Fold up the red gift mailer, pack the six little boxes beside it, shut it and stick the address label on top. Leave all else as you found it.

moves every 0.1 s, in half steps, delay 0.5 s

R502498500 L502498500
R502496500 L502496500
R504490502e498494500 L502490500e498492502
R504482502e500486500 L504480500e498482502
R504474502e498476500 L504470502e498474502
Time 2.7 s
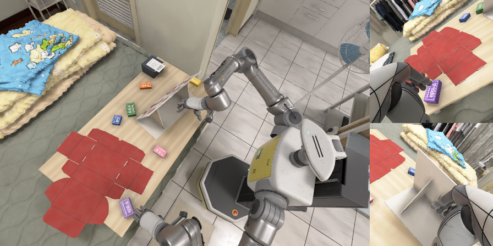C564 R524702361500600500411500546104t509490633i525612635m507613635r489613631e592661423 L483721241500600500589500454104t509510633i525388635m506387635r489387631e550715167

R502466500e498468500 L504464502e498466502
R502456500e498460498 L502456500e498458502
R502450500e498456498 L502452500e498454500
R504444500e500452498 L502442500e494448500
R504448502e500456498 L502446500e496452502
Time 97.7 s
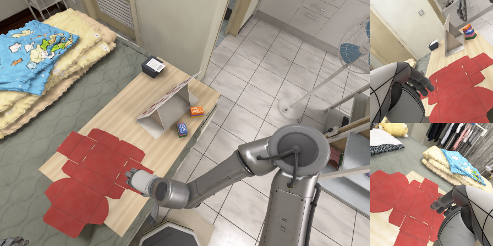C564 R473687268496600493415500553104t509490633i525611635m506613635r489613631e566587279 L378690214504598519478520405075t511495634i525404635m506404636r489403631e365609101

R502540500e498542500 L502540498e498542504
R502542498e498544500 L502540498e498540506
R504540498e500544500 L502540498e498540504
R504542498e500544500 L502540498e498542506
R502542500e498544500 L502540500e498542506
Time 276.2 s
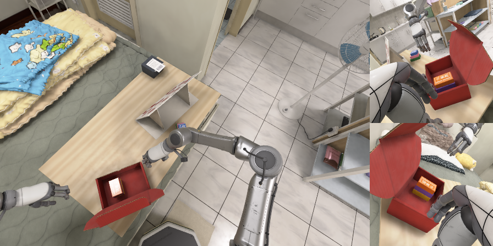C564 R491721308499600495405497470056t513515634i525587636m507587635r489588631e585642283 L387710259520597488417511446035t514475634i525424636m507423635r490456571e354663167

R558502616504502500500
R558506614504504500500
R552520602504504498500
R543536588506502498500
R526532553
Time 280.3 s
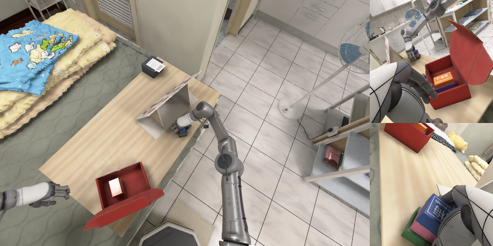C564 R518754360497600499403497475050t513517634i525584636m507583635r489583631e564683290 L387710259520597488416511446035t514475634i525424636m507423635r490456571e354663167

Rt501518498i499491499
Rt501518497i499490498m500494499r500497500
Rt501517497
Rt501517497
Rt501518497r500497499
Rt501518497
R500498494t501518497
Rt501518497
R500494494t501518497
R500484494t501518497
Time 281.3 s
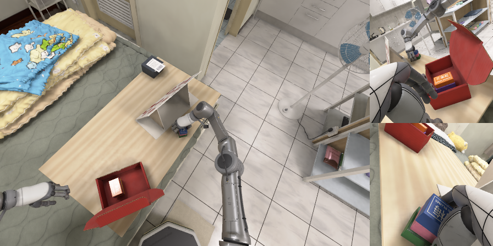C564 R518754359497600499403497475047t513518634i525581635m507581635r489581631e564683290 L387710259520597488416511446035t514475634i525424636m507423635r490456571e354663167

R502468496t501518497
R502448496t501518497
R502430494t501518497
R500420494t501518497e508446506
R502420496t501518497
R502438496t501518497
R500468496t501518497
Rt501518497
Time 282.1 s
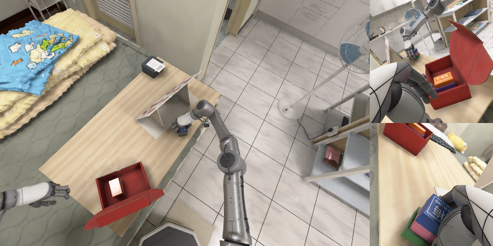C564 R518747360497600499403497475047t513518634i525581635m507581635r489581631e568676290 L387710259520597488416511446035t514475634i525424636m507423635r490456571e354663167

R500498496t501518497
Rt501518497
R496486486t501518497
R487464468t501518497
R476452445t500518497
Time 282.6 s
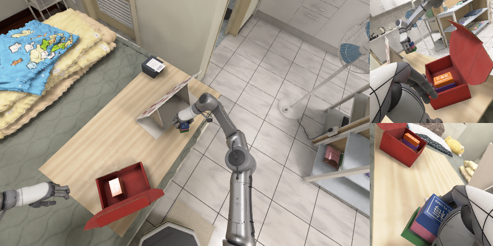C564 R518733359497600499403497475047t513518634i525581635m507581635r489581631e570667290 L387710259520597488416511446035t514475634i525424636m507423635r490456571e354663167

R467458425500498500500t500518497
R459472411t500518497
R453484404t500518497
R451490400498498502500t500518497
R451492400498496502500t500518497i500491499
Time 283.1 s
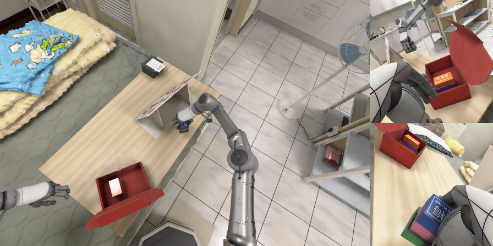C564 R516729356497600499403497475047t513518634i525581635m507581635r489581631e577660289 L387710259520597488416511446035t514475634i525424636m507423635r490456571e354663167

R451490400t500518497
R451492400t500518497
R449492402500496502500t500518497e496476496
R445494406t500518497
R439494412498496500500t500518497
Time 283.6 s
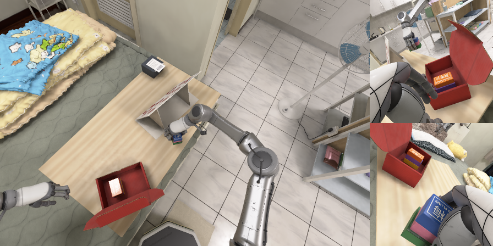C564 R505725333498600499404498473047t513518634i525581635m507581635r489581631e587649284 L387710259520597488416511446035t514475634i525424636m507423635r490456571e354663167

R433496420498496500500t500518497
R426498429498494500500t500518497
R424498435500494502500t500518497
R420498439500494502500t500518497
R418500441500494502500t500518497
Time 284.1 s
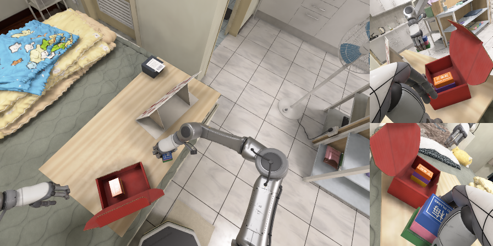C564 R491723309497600500404497471047t513518634i525581635m507581635r489581631e586643283 L387710259520597488416511446035t514475634i525424636m507423635r490456571e354663167

R418500443500494500500t500518497
R418498443500494500500t500518497
R430508452500496502500t500518497
R451524464500496502500t500518497
R475530479t500518497
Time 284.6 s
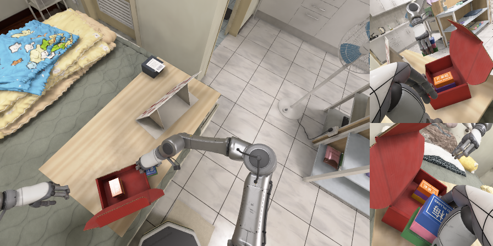C564 R472724292498600499406498466047t513518634i525581635m507581635r489581631e571640287 L387710259520597488416511446035t514475634i525424636m507423635r490456571e354663167

R492516492t500518497
Rt500518497i499491498
Rt500518497
Rt500518497
Rt500518497i499491499
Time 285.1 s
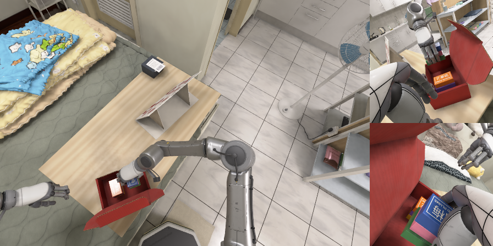C564 R454727281498600499408498462047t513518634i525581635m507581635r489581631e555641289 L387710259520597488416511446035t514475634i525424636m507423635r490456571e354663167

Rt500518497
R504498500t500518497
R504498500t500518497
Rt500518497
Rt500518497
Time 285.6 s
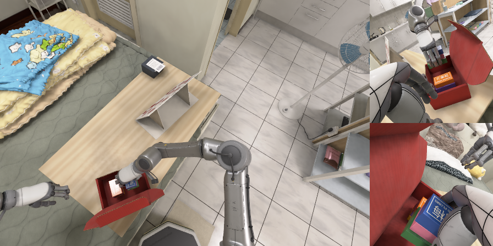C564 R454729280498600499408497462047t513518634i525581635m507581635r489581631e554642289 L387710259520597488417511446035t514475634i525424636m507423635r490456571e354663167

Rt500518497
R502502498t500518497
R504522498t500518497
R506544498t500518497
R506556498t500518497
R504556498t500518497
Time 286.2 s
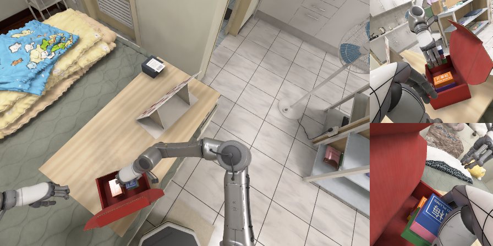C564 R454729281498600499408497462047t513518634i525581636m507581635r489581631e555642289 L387710259520597488416511446035t514475634i525424636m507423635r490456571e354663167

R502556496t500518497
R502554498t500518497
R502544498t500518497
R504532498t500518497
R502524498t500518497
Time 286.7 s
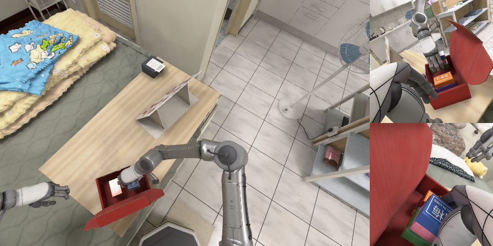C564 R454739281498600499408497462047t513518634i525581636m507581635r489581631e553649291 L387710259520597488416511446035t514475634i525424636m507423635r490456571e354663167

R502522498t500518497
R502514498t500518497
Rt500518497
Rt500518497
Rt500518497
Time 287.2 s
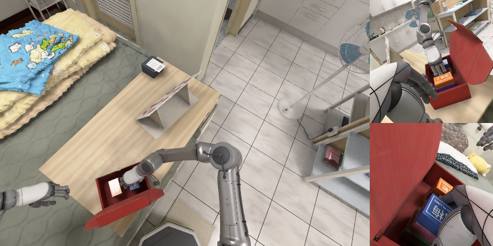C564 R454751280498600499408497462047t513518634i525581636m507581635r489581631e552657292 L387710259520597488416511446035t514475634i525424636m507423635r490456571e354663167

Rt500513498i499493499m500496499r500498500
Rt500505500i500498500m500499500r500499500
R502496500t500499500i500501500m500501500r500501500
hold
R502488500i500501500m500501500r500501500
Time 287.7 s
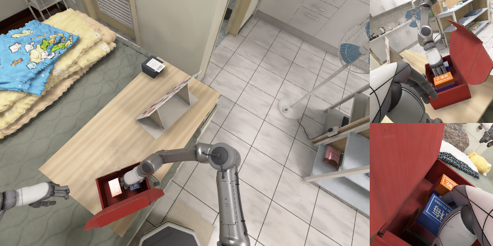C564 R454753280498600499408497462047t513518634i525581636m507581635r489581631e552659292 L387710259520597488416511446035t514475634i525424636m507423635r490456571e354663167

R502458498t500500499i500501500m500501500r500501500
R502424498t500498500i500503500m500503500r500503500
R502406498t499496500i500504500m500505500r500504500
R506406500500502500500t500498500i500504500m500504500r500504500
R531422515494512498500m500502500
R563440532486526498500t500501500
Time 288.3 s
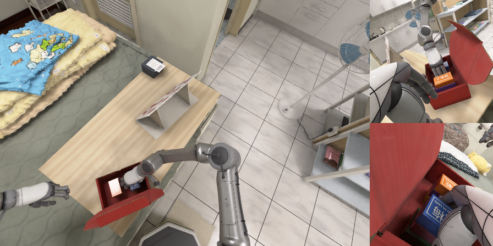C564 R454751280498600499408497462050t513516634i525583636m507583635r489583631e552656292 L387710259520597488416511446035t514475634i525424636m507423635r490456571e354663167

R596464549478540497500
R614482558474548495500
R622494560474550495500
R612494556476546495500
R573496535484530497500
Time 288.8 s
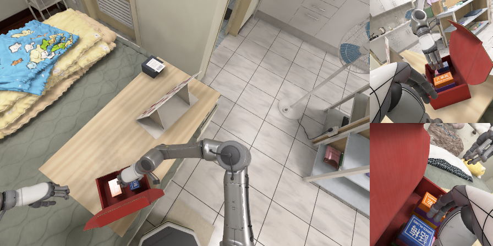C564 R458730282498600497405497468057t513514634i525587636m507588635r489587631e561641289 L386710259520597488417511446035t514475634i525424636m507423635r490456571e354663167

R528498513
hold
hold
R500498498
hold
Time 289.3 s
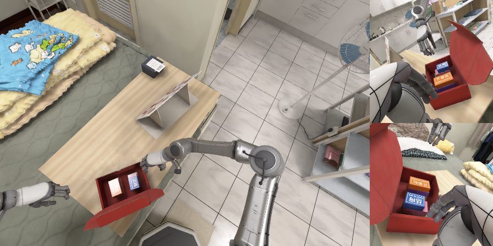C564 R486726296495597477400497508057t513514634i525587636m507588635r489588631e587640282 L387710259520597488417511446035t514475634i525424636m507423635r490456571e354663167

hold
hold
R500498496
hold
hold
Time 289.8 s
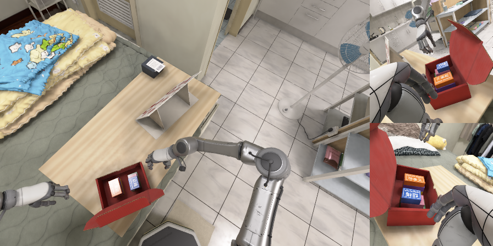C564 R487726296495597476401498510057t513514634i525587636m507588635r489588631e587640282 L387710259520597488416511446035t514475634i525424636m507423635r490456571e354663167

hold
R502494500e494498504 L502494498e502500506
R502482500e494486504 L502482498e502488506
R500464498e494470504 L502464498e502470506
R500450496e494458502 L500450498e502458506
R502442498e496454500 L500442498e502454506
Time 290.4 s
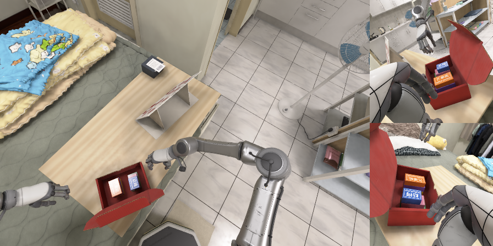C564 R487726296495597476401498510057t513514634i525587636m507588635r489588631e587640282 L387710259520597488416511446035t514475634i525424636m507423635r490456571e354663167

R502450498e496460502 L502450498e502460508
R502454500e494460504 L502454498e502460508
R502454498e494458504 L502454498e502458506
R500456498e494460504 L500456498e502458506
R500468496e492470506 L502468498e502466506
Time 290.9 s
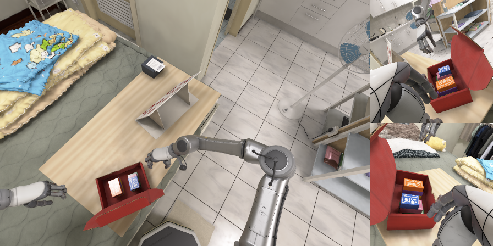C564 R487717296495597476401498510057t513514634i525587636m507588635r489588631e587631281 L387701259520597488416511446035t514475634i525424636m507423635r490456571e354655167

Re492486506
hold
hold
hold
hold
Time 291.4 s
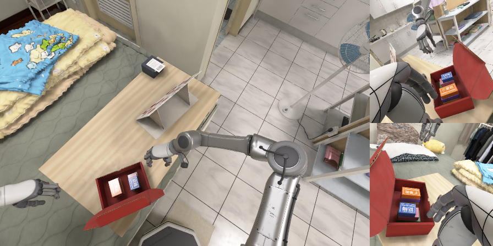C564 R487706296495597476401498510057t513514634i525587636m507588635r489588631e587621282 L387690259520597488417511446035t514475634i525424636m507423635r490456571e354644167

Lt500501500i500499500
Lt499506502i500493502m500497501r500501503
Lt497517502i500483502m500486502r499503518
Lt496526501i500472501m500477502r498482548
Lt496527498i499474498m500471500r496446556
